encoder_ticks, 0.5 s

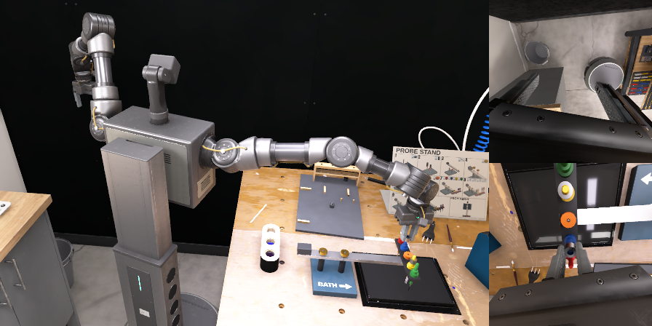R joints 138 71 105 38 55 55 118, 192 -892 170, 0 0 -100, -46 89 0, 19. L joints 160 10 118 116 19 44 132, 308 576 344, 0 0 -100, 0 -100 0, 110. Torso joints 780. Base. Camera -1000 -755 1083, 79 32 -51, 39 -92 2
3613,2850,3246,2476,2678,2677,3392,19,3863,2165,3388,3363,2263,2551,3544,110,780,0,0,2048

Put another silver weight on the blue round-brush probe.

3571,2861,3284,2476,2661,2662,3380,17,3863,2165,3388,3363,2263,2551,3544,110,780,0,0,2048
